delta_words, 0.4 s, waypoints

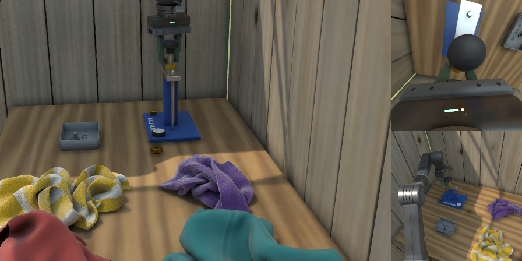R -69 383 1523, 0 100 0, -90 0 -44, 34. Base. Camera 575, 1 37 93, 100 -2 0

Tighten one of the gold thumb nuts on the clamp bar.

R right 0 cw 50 close 10 B500500500
